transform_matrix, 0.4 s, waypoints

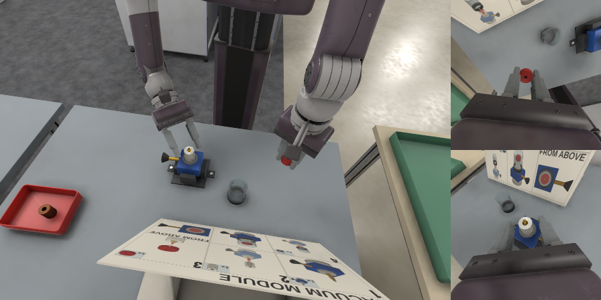R 481 5 934, 53 62 -57, 76 -65 0, 52. L 480 256 1015, 0 -1 -100, -38 -92 1, 26. Base. Camera 806 182 1449, -56 -13 -82, -30 95 6
right matrix: 0.369 0.761 0.534 0.481 0.435 -0.649 0.624 0.005 0.821 0.002 -0.570 0.934; gripper: 0.052
left matrix: 0.924 -0.383 -0.003 0.480 -0.383 -0.924 -0.009 0.256 0.001 0.009 -1.000 1.015; gripper: 0.026
base: 0.000 0.000 0.000

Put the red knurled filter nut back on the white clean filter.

right matrix: 0.417 0.683 0.600 0.468 0.393 -0.731 0.558 -0.067 0.820 0.003 -0.573 0.967; gripper: 0.053
left matrix: 0.881 -0.474 0.001 0.481 -0.474 -0.881 -0.010 0.175 0.005 0.008 -1.000 1.009; gripper: 0.000
